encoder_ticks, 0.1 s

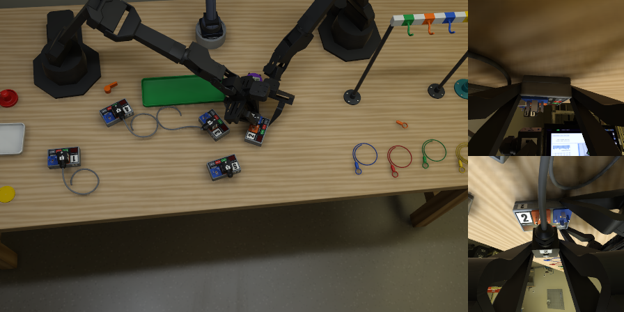R joints 61 33 78 -2 32 2, 361 70 83, 31 53 -79, -87 50 0, 27. L joints 63 18 124 -101 24 126, 340 98 20, 64 -37 -67, 50 86 0, 54. Camera 1023 -213 1412, -38 14 -92, 19 98 7
2744,2419,2935,2027,2407,2075,27,2767,2253,3464,896,2324,3480,54

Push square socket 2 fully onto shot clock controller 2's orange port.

2744,2433,2935,2029,2392,2072,23,2767,2253,3464,896,2324,3480,50
